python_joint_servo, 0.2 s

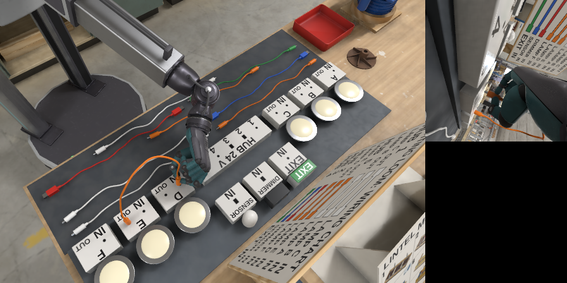R joints 5 72 260 -82 -65 25, 784 -277 74, -36 -88 -32, 93 -38 1, 0, tips 17 36 105, 20 56 104, 7 32 71, -7 28 66, -17 29 62. Torso joints 685. Base. Camera 984 -482 769, -22 44 -87, 89 46 1
arm.servo_j([0.091, 1.254, 0.260, -1.427, -1.139, 0.443])
arm.gripper.move(0.000)
arm.move_thumb(0.017, 0.036, 0.105)
arm.move_index(0.020, 0.056, 0.104)
arm.move_middle(0.007, 0.032, 0.071)
arm.move_ring(-0.007, 0.028, 0.066)
arm.move_little(-0.017, 0.029, 0.062)
torso.move(0.685)
base.move(0.000, 0.000, 0.000)

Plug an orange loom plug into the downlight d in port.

arm.servo_j([0.089, 1.254, 0.261, -1.429, -1.147, 0.443])
arm.move_thumb(0.020, 0.054, 0.093)
arm.move_index(0.023, 0.039, 0.091)
arm.move_ring(-0.008, 0.028, 0.064)
arm.move_little(-0.015, 0.030, 0.064)
